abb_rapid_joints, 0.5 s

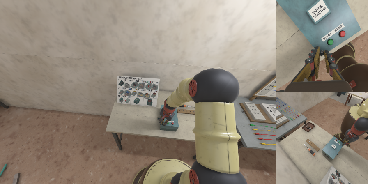R joints 7 5 42 108 1 25 36, 453 -51 123, 0 1 -100, -69 -72 0, 14. Torso joints 262. Base. Camera 55 186 972, 66 -4 -75, -6 -100 0
MoveAbsJ [7.3,5.0,41.8,108.2,0.9,25.0,35.8], vmax, fine, tool0;
g_MoveTo 14.1;
Set_torso [262.0];
Set_base [0.0,0.0,0.0];

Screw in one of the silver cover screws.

MoveAbsJ [8.1,5.0,41.9,108.1,0.0,25.2,-34.1], vmax, fine, tool0;
g_MoveTo 14.2;
